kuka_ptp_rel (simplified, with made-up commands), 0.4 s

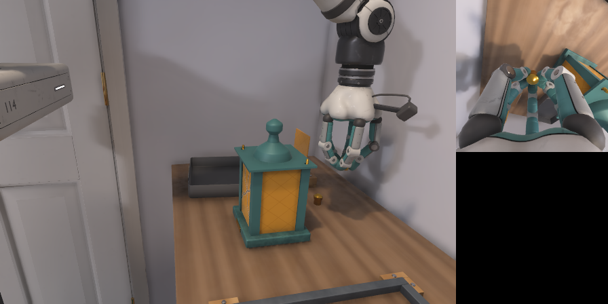R joints -1 50 79 0 51 -149, 695 15 132, -1 0 -100, -87 50 1, 8, tips 0 -18 147, 17 3 144, 9 7 144, -3 6 143, -9 -4 144. Torso joints 768. Base. Camera 369 -463 342, 18 92 -34, 98 -19 1

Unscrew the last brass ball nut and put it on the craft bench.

PTP_REL {A1 -0.11, A2 8.05, A3 -2.36, A4 0.00, A5 -5.71, A6 0.11}
GRIP(0.0)
SET_thumb({thumb_x 0.0, thumb_y 1.0, thumb_z -0.9})
SET_index({index_x -1.9, index_y 1.0, index_z -1.9})
SET_middle({middle_x -0.8, middle_y -0.1, middle_z -1.0})
SET_ring({ring_x 1.0, ring_y 0.0, ring_z -1.0})
SET_little({little_x 0.2, little_y 0.9, little_z -1.2})
